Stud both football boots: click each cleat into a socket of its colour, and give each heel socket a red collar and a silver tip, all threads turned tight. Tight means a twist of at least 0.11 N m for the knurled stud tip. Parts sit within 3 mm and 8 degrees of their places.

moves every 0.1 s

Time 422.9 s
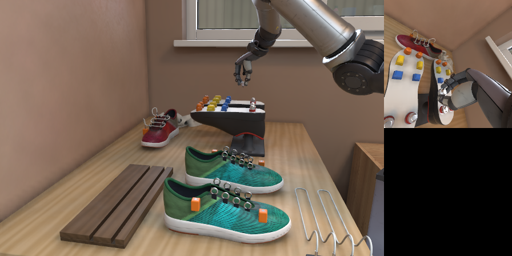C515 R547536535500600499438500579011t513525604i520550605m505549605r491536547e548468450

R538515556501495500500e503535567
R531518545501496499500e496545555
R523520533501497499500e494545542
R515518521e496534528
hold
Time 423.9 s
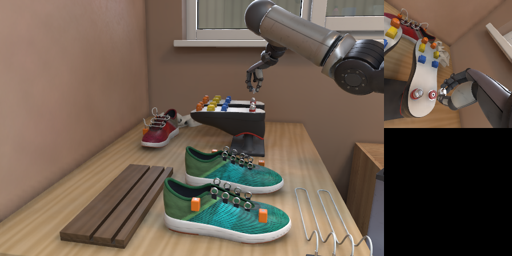C515 R559545555500600500434500575011t513526604i521550605m505549605r491536547e547485473

R500499499
hold
R499499498
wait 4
R500506499e498508503
R501512499e495514504
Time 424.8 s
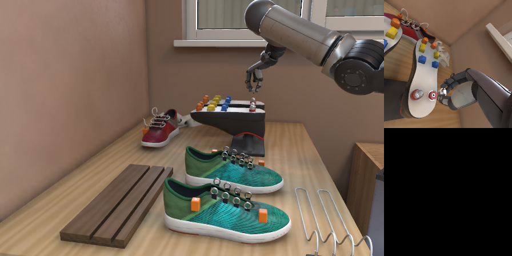C515 R559545555500600500434500575011t513526604i521550605m505549605r491536547e547485473

R501515499e496515505
R501513499
R500510499t501510498
R500508498
R500506498
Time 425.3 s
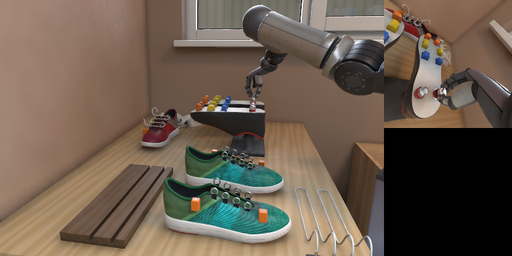C515 R559551555500600500434500575011t513526604i521550605m505549605r491536547e546489474

hold
hold
hold
R500500499500506500500
R500500499500514500500
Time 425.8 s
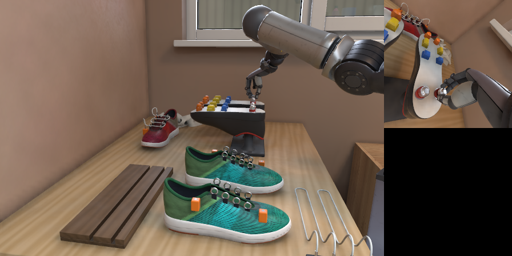C515 R559551555500600500436500577011t513526604i521550605m505549605r491536547e546489474

R500500498500532500500
R500500498500549500500
R501500498500558500500
R501500498500559500500
R501500498501557500500
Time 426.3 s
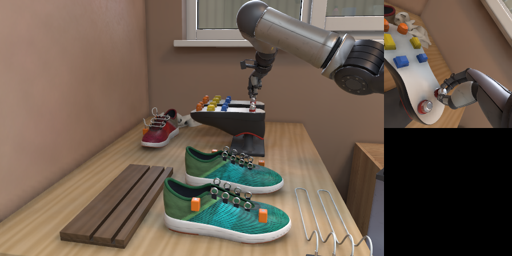C515 R559552555500600499498501600011t513526604i521550605m505550605r491536547e541487464

R500500498501556500500
R500500499501556500500
R500501499500560500500
R500501499500565500500
R500500499500569499500t503509497
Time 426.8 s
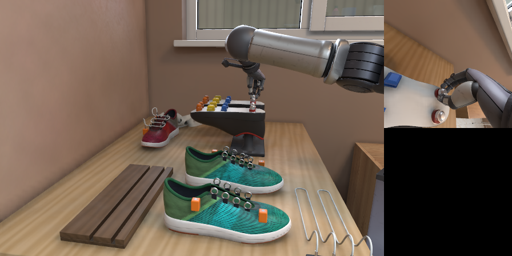C515 R559552555499600499566501575011t512527604i521550605m505550605r491536547e534502462

R500500499500570499500
R500500499500570499500
R500500498500567499500
R501500498500548499500
R501500498500527499500
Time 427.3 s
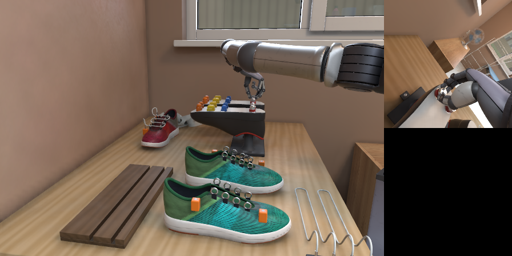C515 R559552555500600500599500488011t513526604i521550605m505550605r491536547e544511480

hold
hold
hold
hold
R500498499
R500496499
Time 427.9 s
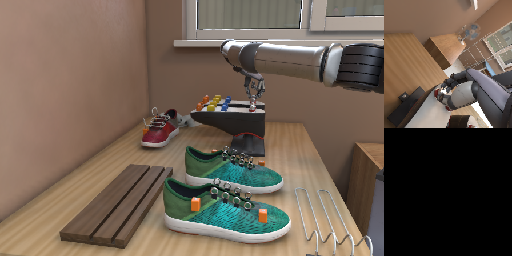C515 R559552554500600500599500483011t514526604i521550605m505549605r491536547e546511482

hold
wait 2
R500498499500499500500t501507498i499497499m499496498
R500499499500498500500t500502500i500499500m500499500
R500499499500495500500t500499500i500501500m500501500
R500499499500490500500t500498500i500502500m501502500
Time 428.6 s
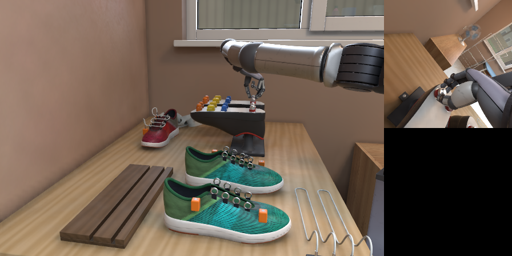C515 R559551554500600500599500486013t513525604i521551605m505550606r491536547e545511482

R500500499500473500500t500497500i500503500m500503500
R500500499500453500500t500496500i500504500m500504500
R500500498500438500500i500506500m500507499r500499504
R500499497501432500500
R501498497501432499500i499503500m500503500r500500505e483475461
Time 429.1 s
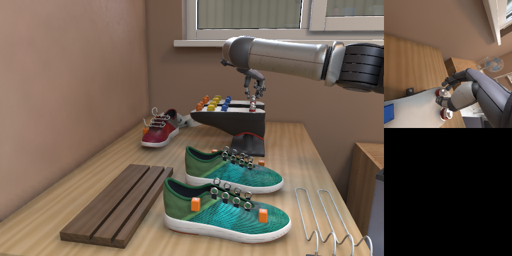C515 R559552555499600499589502546024t513521604i521557605m505558605r491535550e536507467

R501498498501434499500r501499505
R502498499501438499500t499500500
R502498499501441499500r500499503
R503498499502443499500e521455509
R503499499502443499500r500500501
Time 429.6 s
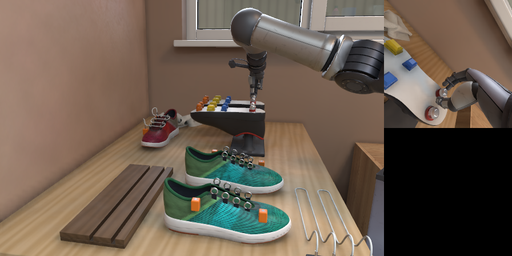C515 R559551554499600499521501598025t512520604i520558605m505559605r491534555e538490461

R502499500501442499500t500503500i500496500m500496500
R501500500501438499500t500504500i500495500m500495500
R500499500501436499500t500504500i500495500m500494500e516513535
R500499500502451500500t500504500i500495500m500494500
Rt500503500i500495500m500494500
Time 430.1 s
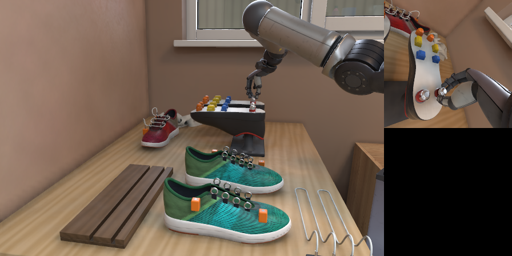C515 R559551555500600499442501581015t513525604i520553606m505552606r492534556e545487473

R500499498501492500500t500501500i500494500m500494500
R500499498500504500500i500498499m500499499
R500499498500524500500t501506498i499498498m500498498r500500499
R501499498500544500500t501511497i499496498m500495497r500500497
R500499497500557500500t501512496i499495498
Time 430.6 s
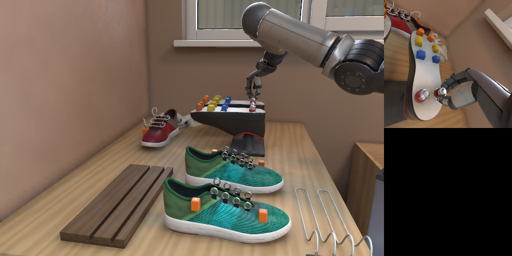C515 R559552555500600500446500584013t512525604i520550605m506550605r492534555e544487471

R500499497500560500500t502511497r500500498
R499499498501558500500i499494498m499494497r500500498e478519475
R499498499501556500500m499493497r500500498
R499498499501555499500r500500498
R499499499500558499500
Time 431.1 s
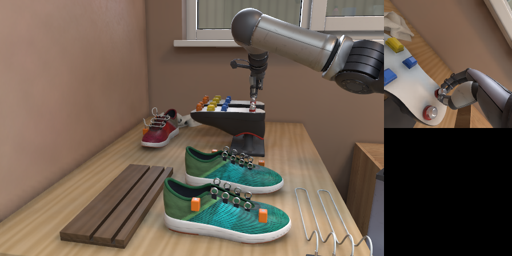C515 R559552554499600499531501595011t512527604i520550605m505550605r492534551e536494461

R500499499500562499500r500500498
R500499499500567499500
R500499499500570499500
R500498499500571499500r500501498
R500498499501571499500
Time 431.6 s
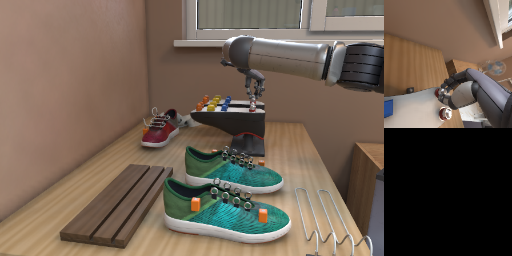C515 R559552555499600500595501533011t511527604i520550605m505550605r492534549e537508470

R500498498500556499500
R501499498500534499500
Rt504509498r500501499
hold
hold
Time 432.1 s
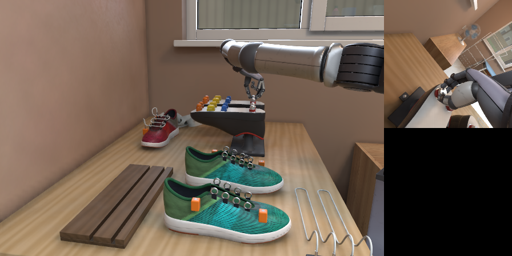C515 R559552554500600500599500484011t512526604i520550605m505550605r492536547e546511482

hold
R500499499500499500500t502507498i499496499m500496498
R500499499500498500500t500502500i500499500m500499500
R500499499500495500500t500499500i500501500m500501500
R500499499500490500500t500498500i500502500m500502500
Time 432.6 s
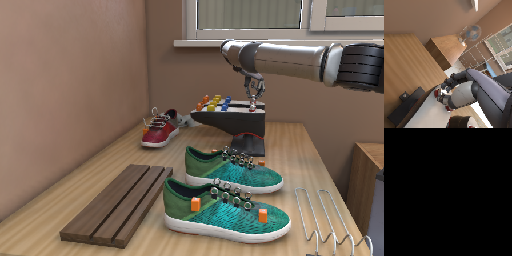C515 R559552555500600500599500487014t512525605i521551605m505551606r492536547e545511482

R500499499500472500500t500497500i500504500m500504500
R500499499500453500500t500495500i500505500m500507500r500500501
R500498497500438500500t500497500i500505500m500507500r500499504
R500498496500433499500m500503500r500499504
R501498497501433499500i499502500r500499505
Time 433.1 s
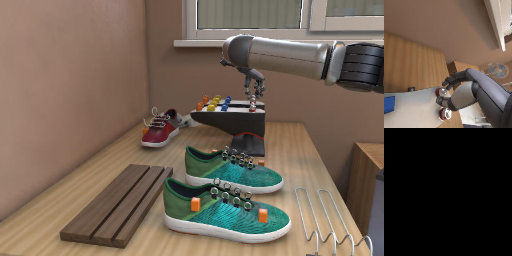C515 R559552554499600499584502554024t512521604i521557605m505559606r492535550e536507467

R501499499501434499500r500499505
R502499499501438499500r500499504
R502498499501441499500
R503498499501444499500r500500501
R504499500501445499500e529457517
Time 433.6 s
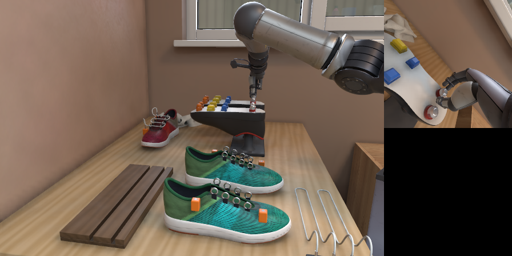C515 R559551554499600499514501599025t512521604i520558605m505558606r492534555e539488461

R504500500501445499500t501502500i500499500m500497500e524478522
R502500500501441499500t501505500i500495500m500494500e518498528
R500499500502437500500e509523533
R499498500502448500500t500504500i500495500m500494499e504528528
Rt500504500i500495500m500494499
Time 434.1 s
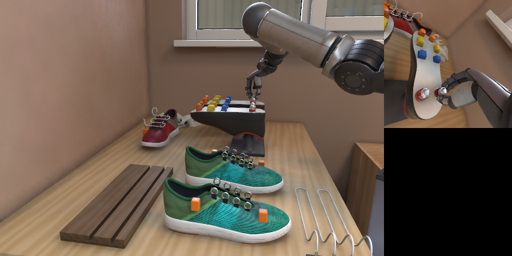C515 R559552555500600499444501583015t513525605i520553605m505552606r492534555e545487472

R499498498501489500500t499500500i500495500m500494500
R500499498500501500500t500501500i500499500m500499500
R500499498500519500500t500507498i500498499m500499498
R500499498500540500500t501511496i499497498m500497497r500500498
R500499498500555500500t501513496i499495498m500495497
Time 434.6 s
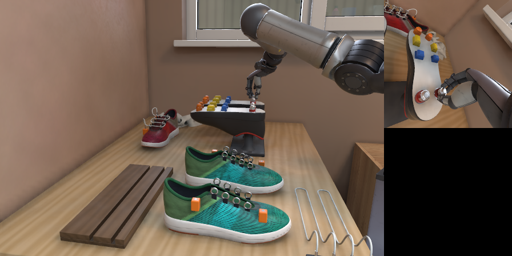C515 R559552555500600499457501590012t512527604i520551605m505550605r492534554e544488471

R500499498500560500500r500500498
R499498498501558500500t502511497m500494498r500500498e479515474
R499498499501557500500r500500498
R499498499501556499500t503510497r500500498
R499499499501559499500
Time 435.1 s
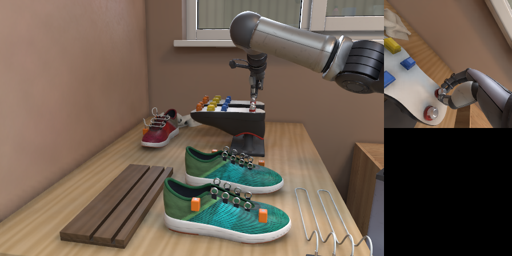C515 R559552554499600499529501596011t512527604i520551605m506551605r492534551e536494461

R500499499500563499500r500500498
R500499499500567499500
R500499499500570499500
R500498499501571499500r500501498
R500498500501572499500
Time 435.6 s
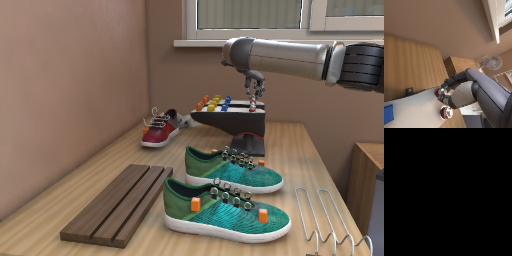C515 R559552554499600500597501525011t512527604i520551605m506551605r492535548e537508469

R501498499500558499500
R501499499500536499500
R501499498t504510497m499492496r500501499
hold
hold
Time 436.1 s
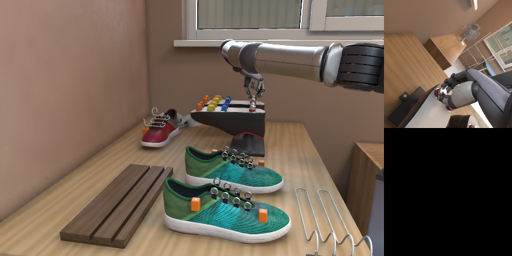C515 R559552554500600501599500484011t513527604i520551605m505550605r492536547e546512482

hold
Rt502507498i499496499m500496498
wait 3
Rt501505499i500497499m500497499
R501498498500498500500t500502500i500499500m500499500
R501498498500495500500t500499500i500501500m500501500
R501499498500490500500t500498500i500503500m500502500
R501499499500473500500t500497500i500504500m500504500
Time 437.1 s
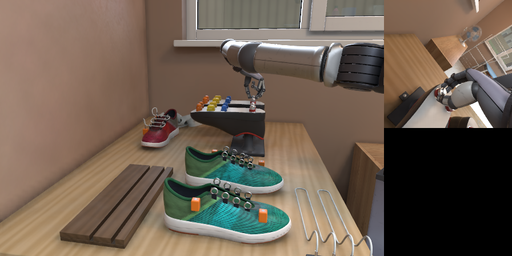C515 R559552554500600500599500487014t513525605i520552605m505551605r492536547e544511481

R500499499500453500500t500496500i500505500m500506500
R500499498500438500500i500504500r500499504
R500499497500432500500m500503500
R501499497501432499500r500499505
R501498498501434499500m500501500r500499504
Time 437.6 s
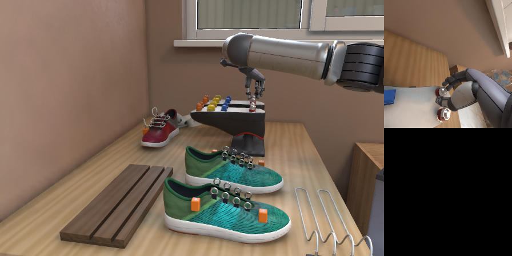C515 R559552554498600499578502562024t513521605i520558605m505557605r492535551e535505464

R502498499501438499500r500499504
R502498499501442499500
R503498500502445499500
R503499500502445499500
R503499500501445499500t500502500i500498500m500499500
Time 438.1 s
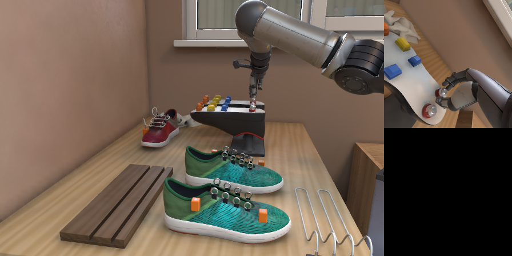C515 R559551554499600499514501599025t513520605i520558605m505558605r492534555e541485463

R502500499501441499500t500506500i500495500m500495500e520495528
R500500500501437499500i500495500e509523533
R499499500502448500500t500505500i500495500m500495500e501534528
Rt500505500i500499500m500495500
R500498498501489500500t499500500i500501500m500495500e497515506
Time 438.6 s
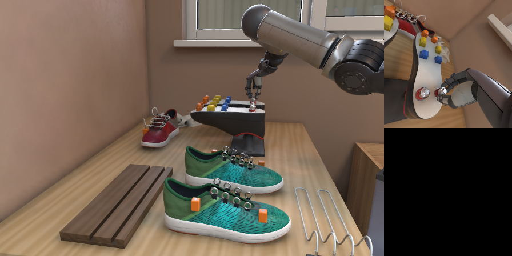C515 R559552555500600500437500578014t513526605i520552606m505552605r492534555e545489474

R501498498500501500500m500495500
R501499498500519500500t500506498i499497499m500498499
R500500498500540500500t501510497i499494498m500497497r500500499
R500499498500555500500t501509498i499495499m500497498r500500497
R500499498500560500500t501509498m500497498
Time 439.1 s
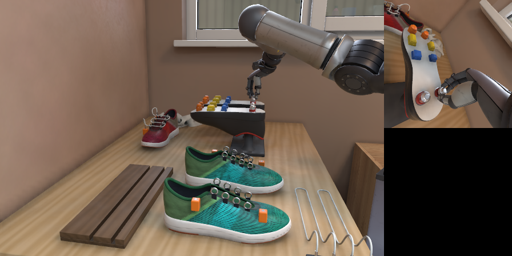C515 R560552554500600499465501594011t512528604i520552605m505551605r492534554e542488468

R500499498501558500500t502509498i499495499m500495498r500500498
R499499499501557500500t502510497i499494498r500500498
R499499499501556500500t503511497i499493498m500494498r500500498
R499499500500559500500r500500498
R500499499500563500500r500500498
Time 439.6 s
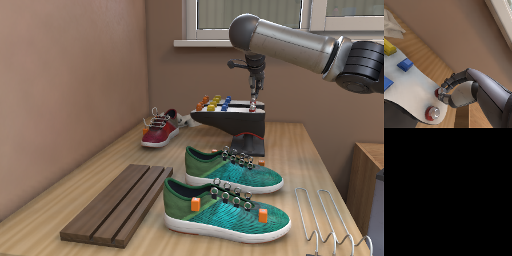C515 R559552554499600499544501590011t512528604i520552605m505551605r492534550e535497460

R500499500500567499500r500500498
R501499500501570499500
R501499500501572499500
R501499500501572500500t504511496r500501499
R501499499500558500500
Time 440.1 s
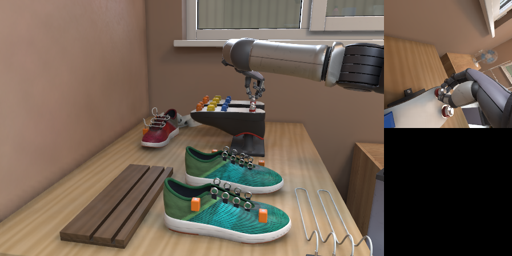C515 R559552554499600500599500515011t511528605i520552605m505551605r492534548e539510474

R502499499499536500500
R501499498499516500500
Rt505512496r499501499
hold
hold
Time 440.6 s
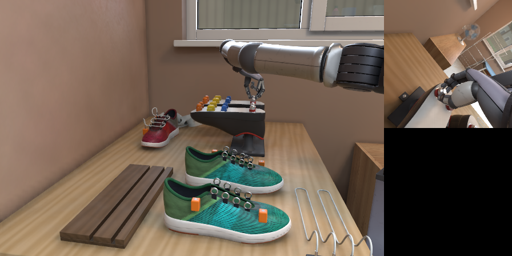C515 R559552554501600500599500483011t512527604i520551605m505550605r491536547e545512482

R501499499500499501500t503509498i499496499m500496498
R501499499500498501500t501503500i500499500m500499500
R501499499500495501500t500499500i500501500m500501500
R501499499499490500500t500498500i500502500m500503500
R501499499499472500500t500497500i500504500m500504500
